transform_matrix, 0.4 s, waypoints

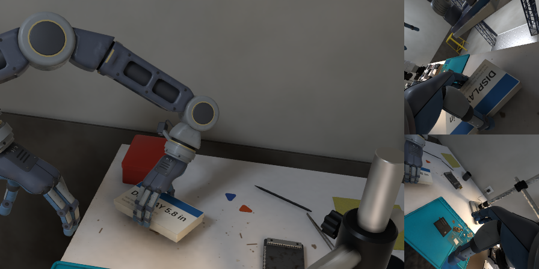R 587 15 233, 0 0 -100, 100 0 0, 81, tips 13 -10 103, 18 89 104, 3 90 105, -11 90 102. L 699 310 40, 0 -1 -100, 49 87 -1, 81, tips 13 9 102, 18 -90 103, 3 -90 104, -10 -89 102. Camera 851 -536 715, -7 86 -50, 99 13 8
right matrix: 0.000 1.000 -0.002 0.587 1.000 0.000 -0.001 0.015 -0.001 -0.002 -1.000 0.233; gripper: 0.081; thumb: 0.013 -0.010 0.103; index: 0.018 0.089 0.104; middle: 0.003 0.090 0.105; ring: -0.011 0.090 0.102
left matrix: -0.870 0.493 0.000 0.699 0.493 0.870 -0.014 0.310 -0.006 -0.012 -1.000 0.040; gripper: 0.081; thumb: 0.013 0.009 0.102; index: 0.018 -0.090 0.103; middle: 0.003 -0.090 0.104; ring: -0.010 -0.089 0.102

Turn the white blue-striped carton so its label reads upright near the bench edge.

right matrix: -0.001 1.000 -0.001 0.587 1.000 0.001 -0.001 0.015 -0.001 -0.001 -1.000 0.232
left matrix: -0.532 0.847 -0.009 0.686 0.847 0.532 -0.013 0.311 -0.006 -0.015 -1.000 0.040; gripper: 0.072; thumb: 0.013 -0.003 0.104; index: 0.017 -0.081 0.106; middle: 0.003 -0.089 0.104; ring: -0.010 -0.087 0.103
